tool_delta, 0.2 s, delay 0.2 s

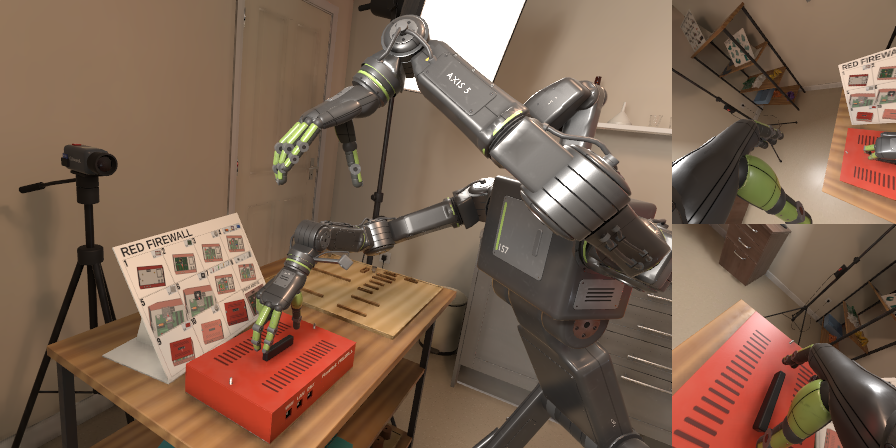R -69 456 784, -2 100 1, -52 0 -86, 96, tips 15 -12 123, 23 102 126, 6 106 125, -10 40 66, -21 39 59. L -14 90 616, 0 100 0, 97 0 23, 96, tips 15 12 123, 21 -106 124, 4 -106 125, -13 -107 122, -28 -104 102. Base. Camera 568, 3 25 97, 99 -11 0

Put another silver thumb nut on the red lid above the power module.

R494468475500500498476t500518502i500490500m500487500r500500500l500500500 L500500500 B500500500
